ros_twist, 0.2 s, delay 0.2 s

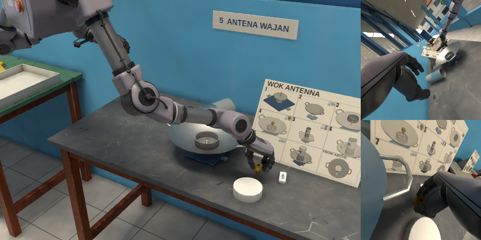R 449 -556 839, 0 0 -100, 90 -43 0, 21, tips 14 28 124, 22 63 126, 5 64 126, -12 57 122, -30 58 109. L 356 172 1070, 39 -39 -84, -27 82 -50, 49, tips 15 -15 124, 23 -79 125, 5 -79 125, -14 -79 122, -35 -80 109. Base. Camera -457 -1244 1642, 55 68 -49, 77 -64 -2

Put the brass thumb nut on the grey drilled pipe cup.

right_twist: {linear: {x: -0.004, y: 0.041, z: 0.200}, angular: {x: -0.02, y: -0.01, z: 0.17}}
right_gripper: {position: 0.006}
right_thumb: {thumb_x: 0.000, thumb_y: 0.000, thumb_z: 0.000}
right_index: {index_x: 0.000, index_y: 0.000, index_z: 0.000}
right_middle: {middle_x: 0.000, middle_y: 0.000, middle_z: 0.000}
right_ring: {ring_x: 0.000, ring_y: 0.000, ring_z: 0.000}
right_little: {little_x: 0.000, little_y: 0.000, little_z: 0.000}
left_twist: {linear: {x: 0.000, y: 0.000, z: 0.000}, angular: {x: 0.00, y: 0.00, z: 0.00}}
left_gripper: {position: 0.050}
left_thumb: {thumb_x: 0.000, thumb_y: 0.000, thumb_z: 0.000}
left_index: {index_x: 0.000, index_y: 0.000, index_z: 0.000}
left_middle: {middle_x: 0.000, middle_y: 0.000, middle_z: 0.000}
left_ring: {ring_x: 0.000, ring_y: 0.000, ring_z: 0.000}
left_little: {little_x: 0.000, little_y: 0.000, little_z: 0.000}
cmd_vel: {linear: {x: 0.000, y: 0.000}, angular: {z: 0.00}}
